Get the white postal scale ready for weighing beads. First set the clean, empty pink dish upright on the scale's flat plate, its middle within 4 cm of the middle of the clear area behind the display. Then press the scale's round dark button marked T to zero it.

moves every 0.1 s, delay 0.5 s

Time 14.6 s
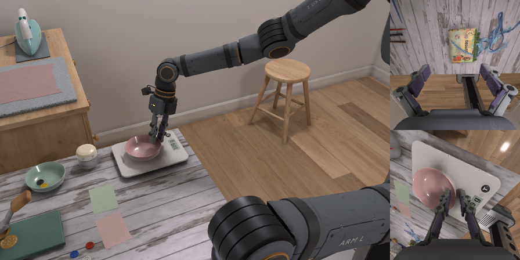C537 R468682483478595480570530564020e558600487 L511630304500600500462500592106e586588334

R519487528504500496500
R520504531505500495500
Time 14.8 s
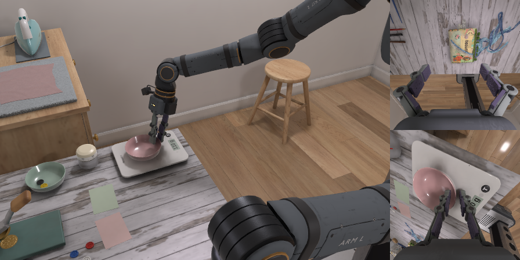C537 R468682483478595480570530564020e558600488 L511630304500600500462500592106e586588334

R516518525504500495500
R510522515503500497500
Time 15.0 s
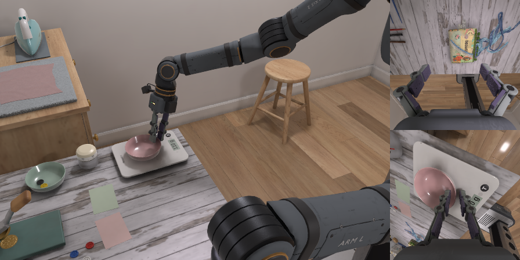C537 R469679484478595480570530564020e561600491 L511630304500600500462500592106e586588334

R506518506
R504512502
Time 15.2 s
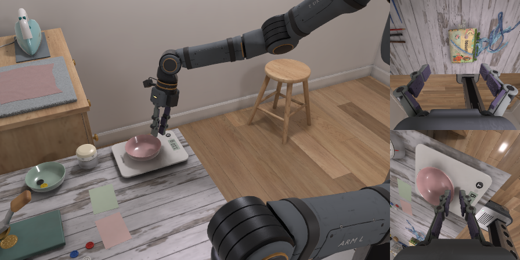C537 R472674488479596482571528565020e564599496 L511630304500600500462500592106e586588334

R503505501501500500500
hold
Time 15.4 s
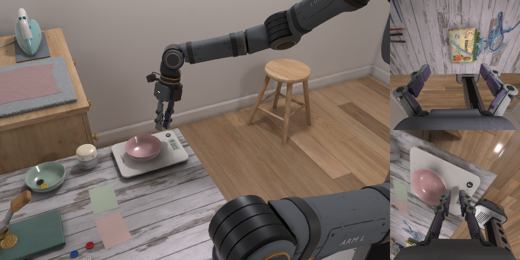C537 R475675493482597484572524566020e564598497 L511630304500600500462500592106e586588334

hold
hold
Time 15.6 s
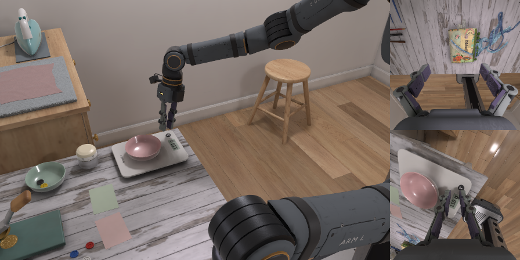C537 R476680496484598485572522566020e563599496 L511630304500600500462500592106e586588334

R501498499500500500480
R501500499
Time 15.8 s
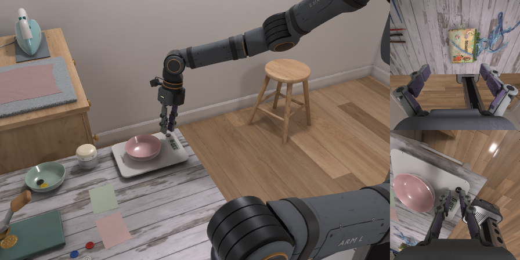C537 R477682496484598486572521566020e563599495 L511630304500600500462500592106e586588334

R501503499
R501505500
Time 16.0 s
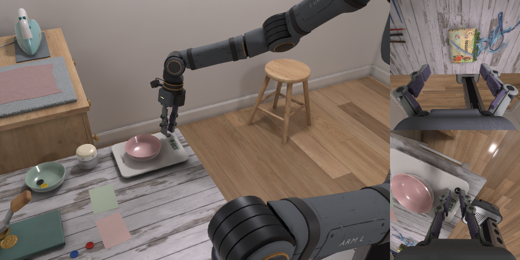C537 R477682496484598486572521566020e563599495 L511630304500600500462500592106e586588334

R501506500
R501505500
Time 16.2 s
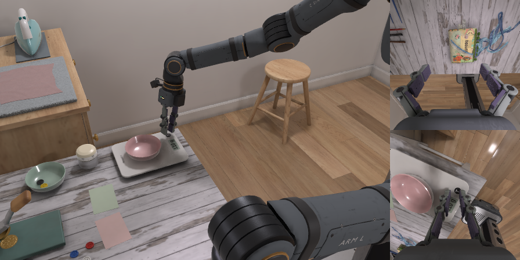C537 R477682496484598486572521566020e562599495 L511630304500600500462500592106e586588334

R501505499
R502505499
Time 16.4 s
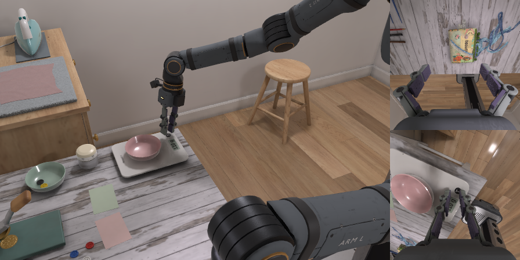C537 R477683496485598486572521566020e562599494 L511630304500600500462500592106e586588334

R502505499
R502505500
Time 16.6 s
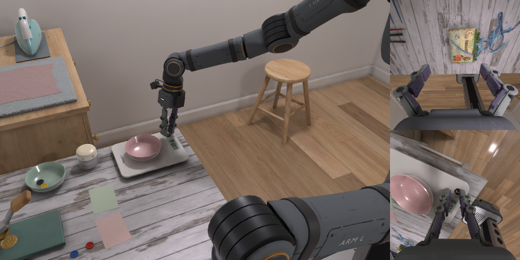C537 R477684496485598486572521566012e561599493 L511630304500600500462500592106e586588334

R502506500
R501498500
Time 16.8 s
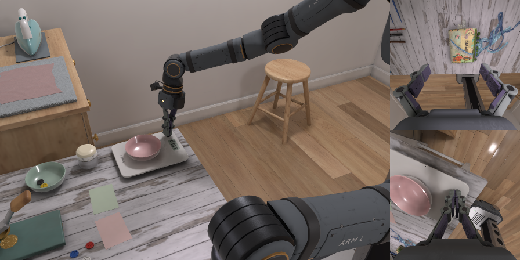C537 R476685496485598486572521566000e561599492 L511630304500600500462500592106e586588334

R502498500
hold
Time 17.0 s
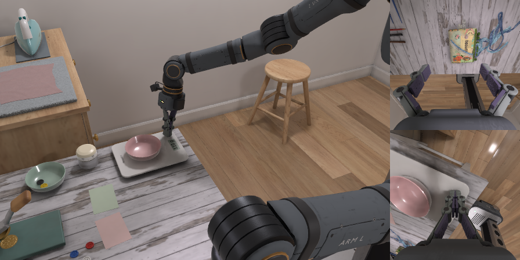C537 R476686496484598486572521566000e560599492 L511630304500600500462500592106e586588334

R502499500
hold
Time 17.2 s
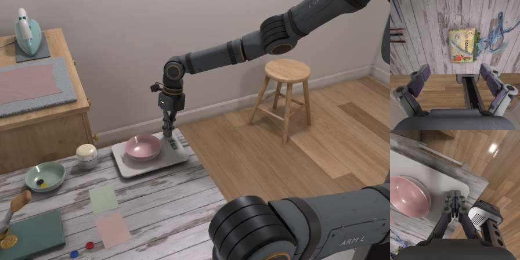C537 R476686496484598486572521566000e560599491 L512630303500600500462500592106e586588334

hold
R502487500
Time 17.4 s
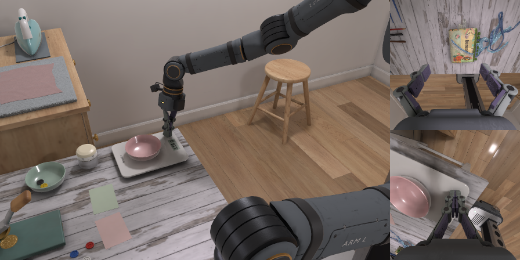C537 R476686496484598486572521566000e560599491 L511630303500600500462500592106e586588334

R502477500
R502476500
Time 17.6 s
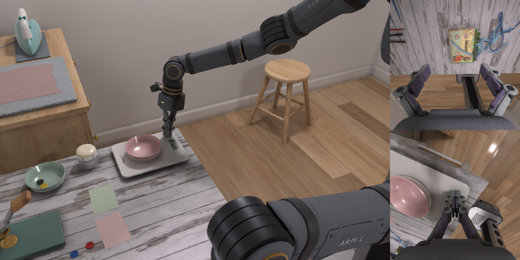C537 R476686496485598486572521566000e560599492 L511630304500600500462500592106e586588334

hold
hold
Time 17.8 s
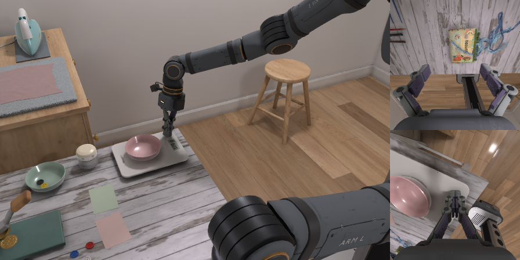C537 R476686496484598486572521566000e560599492 L511630304500600500462500592106e586588334

hold
R501498499
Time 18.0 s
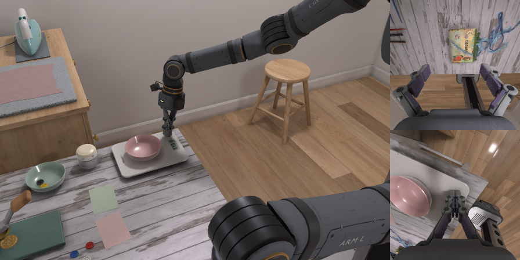C537 R477683496485598486572521566000e562599494 L511630304500600500462500592106e586588334

hold
hold
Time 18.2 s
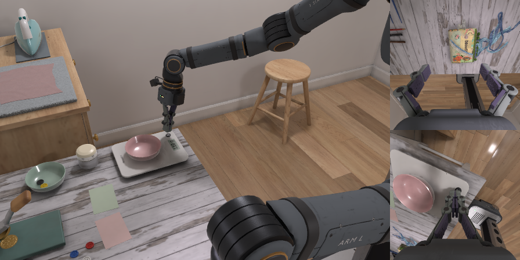C537 R477680496484598487572521566000e563599496 L511630304500600500462500592106e586588334

hold
hold
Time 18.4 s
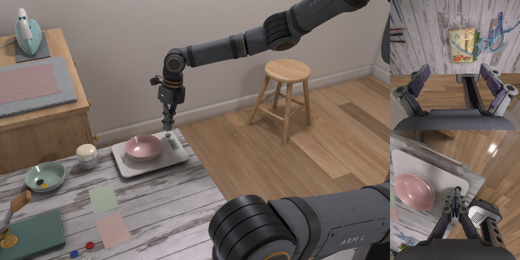C537 R477680496484598486572521566000e563599496 L511630304500600500462500592106e586588334

R502486500502500498540
R503472500504500496540
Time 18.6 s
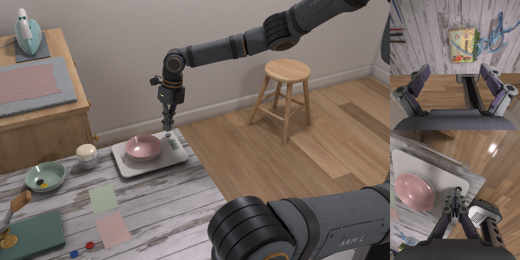C537 R477680496485598486572521566000e563599496 L511630304500600500462500592106e586588334

R507454503507500493540
R512446505508500491540
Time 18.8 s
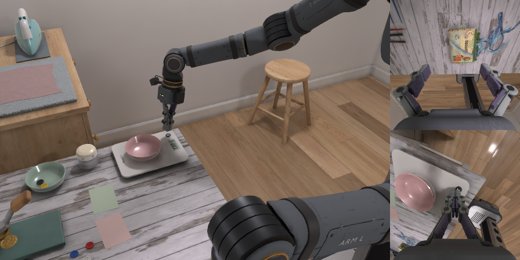C537 R477680496485598486572521566000e563599496 L511630304500600500462500592106e586588334

R515450506508500492540
R515463505505500493540
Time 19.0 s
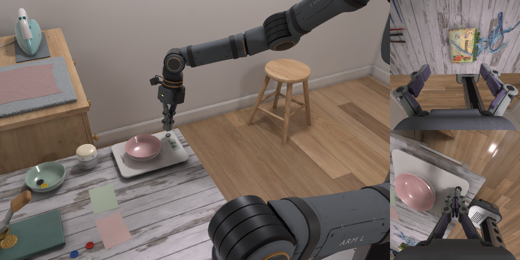C537 R477678496486598487572519566000e563599496 L511630304500600500462500592106e586588334

R511479503503500496540
R506490502501500498540
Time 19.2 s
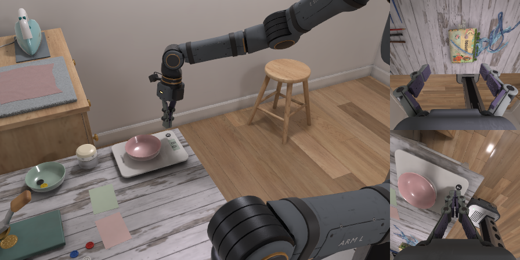C537 R477673496488599490573515567008e564597498 L511630304500600500462500592106e586588334

R502496500500500499528
hold
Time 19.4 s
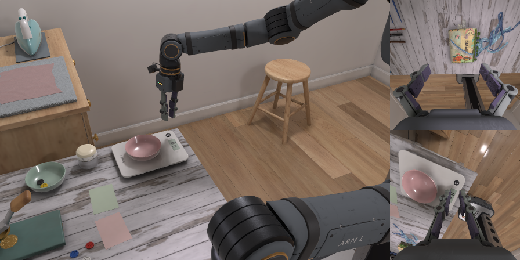C537 R479663497493600495573508567034e564595502 L511630304500600500462500592106e586588334

R501498499500500500500
R502499500
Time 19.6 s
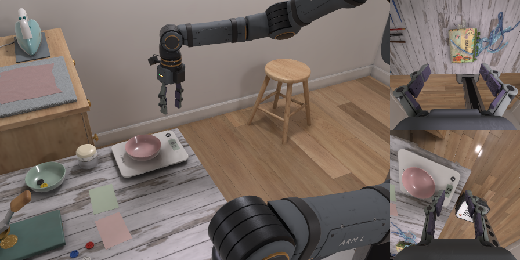C537 R481659498496600497574505568062e565593504 L511630304500600500462500592106e586588334

hold
hold
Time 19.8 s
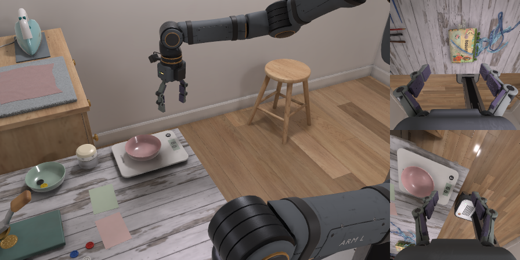C537 R482659498497600497574504568089e565593504 L511630304500600500462500592106e586588334

hold
hold
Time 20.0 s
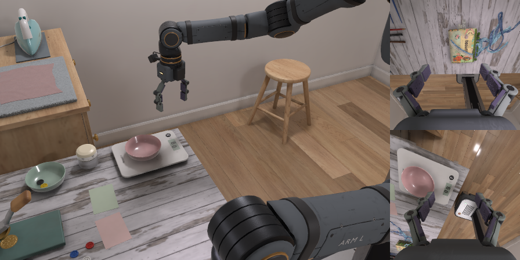C537 R481658498497600497574504568090e565593504 L511630304500600500462500592106e586588334

hold
hold
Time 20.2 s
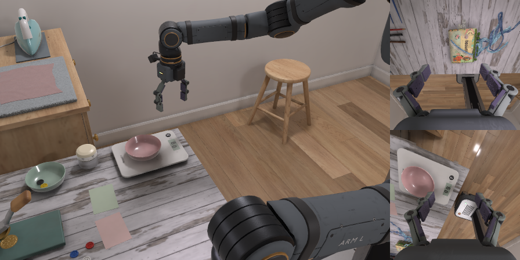C537 R481659498497600497574504568090e565593504 L511630304500600500462500592106e586588334

hold
hold
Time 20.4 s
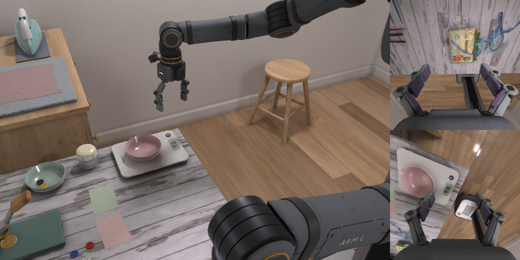C537 R482659498497600497574504568090e565593504 L511630304500600500462500592106e586588334

hold
hold
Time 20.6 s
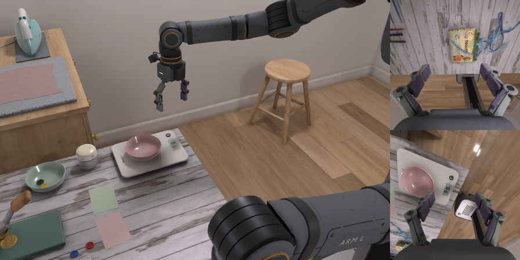C537 R481659498497600497574504568090e565593504 L511630304500600500462500592106e586588334

hold
hold
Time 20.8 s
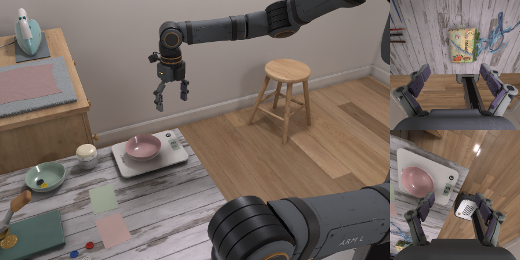C537 R481659498497600497574504568090e565593504 L511630304500600500462500592106e586588334

done
